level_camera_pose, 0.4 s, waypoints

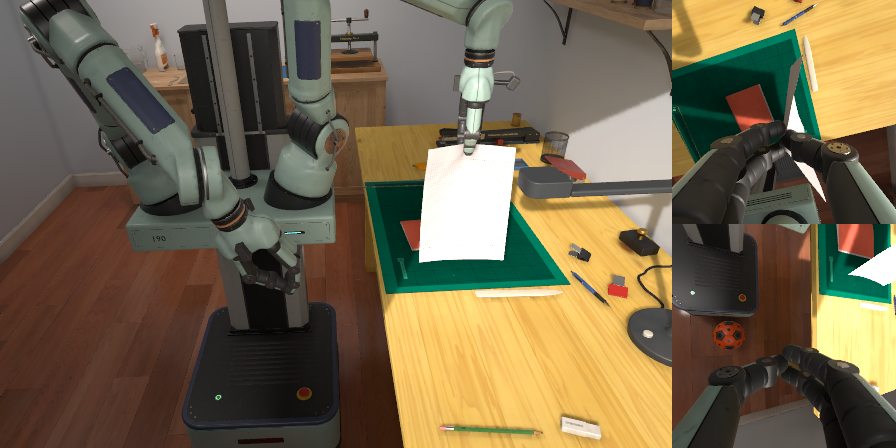R -121 566 730, 37 91 20, 93 -37 -6, 0, tips 0 -6 176, 15 7 178, -15 7 178. L 284 424 1026, 0 100 3, -19 3 -98, 0, tips 0 7 178, 15 -7 179, -15 -8 179. Camera 1499, -2 52 85, 100 4 0
R470642432537591520593463494000t500500500i500500500m500500500 L571606506500600503481503402000t500500500i500500500m500500500

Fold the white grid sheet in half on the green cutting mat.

Rt500501500i500499500m500499500 L571606506500600500440500420000t500496498i500503499m500503499
